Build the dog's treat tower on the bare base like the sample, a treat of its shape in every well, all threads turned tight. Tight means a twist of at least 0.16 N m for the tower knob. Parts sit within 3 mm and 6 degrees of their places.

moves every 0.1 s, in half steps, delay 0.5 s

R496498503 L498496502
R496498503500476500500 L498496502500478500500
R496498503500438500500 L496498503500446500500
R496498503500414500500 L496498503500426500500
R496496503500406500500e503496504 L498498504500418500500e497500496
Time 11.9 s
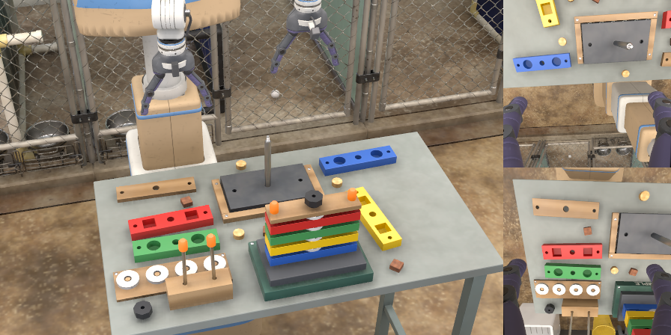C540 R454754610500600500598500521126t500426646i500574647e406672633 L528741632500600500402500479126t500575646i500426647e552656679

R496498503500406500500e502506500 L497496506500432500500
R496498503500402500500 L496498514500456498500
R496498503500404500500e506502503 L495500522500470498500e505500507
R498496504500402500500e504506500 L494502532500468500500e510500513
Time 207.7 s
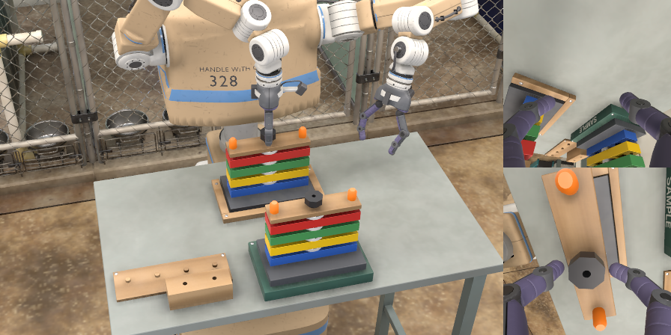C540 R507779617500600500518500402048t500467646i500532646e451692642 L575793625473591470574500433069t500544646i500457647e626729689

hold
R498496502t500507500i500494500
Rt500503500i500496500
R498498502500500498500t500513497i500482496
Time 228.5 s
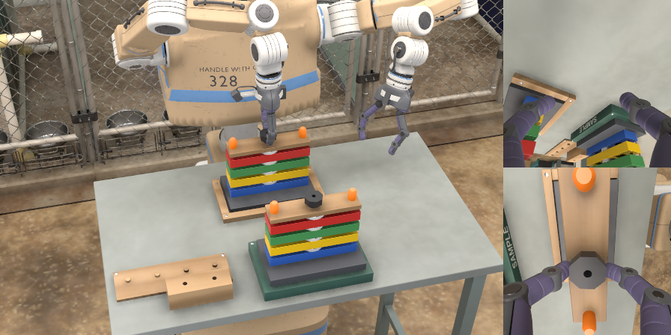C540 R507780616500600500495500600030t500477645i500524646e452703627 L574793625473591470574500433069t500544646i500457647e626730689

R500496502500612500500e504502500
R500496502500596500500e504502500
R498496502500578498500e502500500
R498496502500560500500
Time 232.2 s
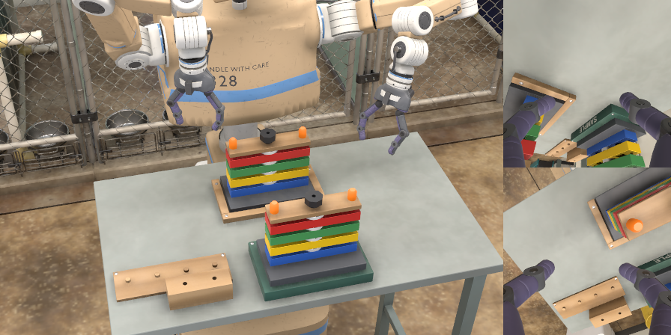C540 R465764607501600501596500471070t500456646i500543646e413692632 L574793625473591470574500433069t500544646i500457647e627730689

hold
hold
hold
hold
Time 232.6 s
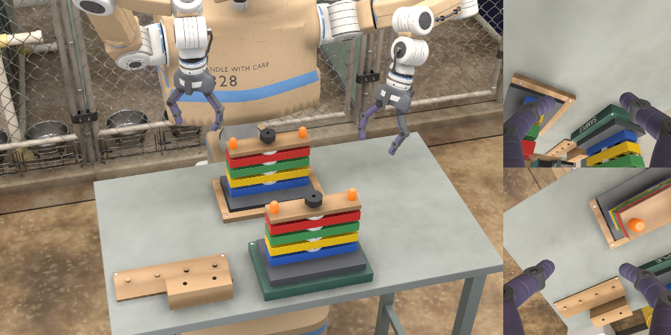C540 R465764607500600501596500471070t500456646i500543646e414692632 L575793625473591470574500433069t500544646i500457647e627730689

hold
hold
hold
hold
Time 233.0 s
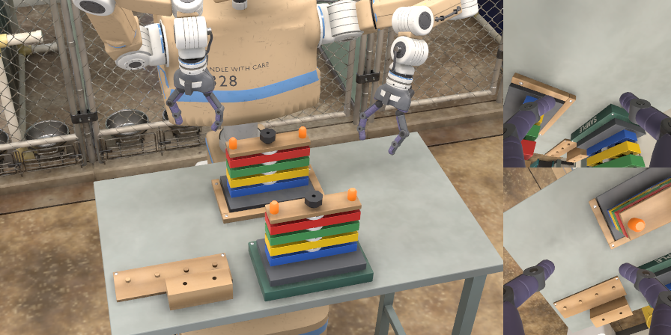C540 R465764607500600501596500471070t500456646i500543646e414692632 L574793625473591470574500433069t500544646i500457647e627730689

hold
hold
hold
hold
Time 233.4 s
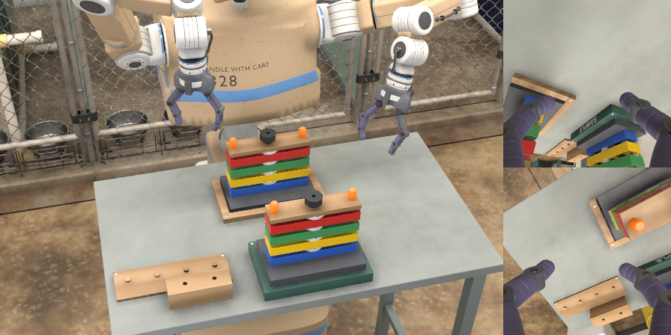C540 R465764607500600501596500471070t500456646i500543646e414692632 L574793625473591470574500433069t500544646i500457647e627730689

done
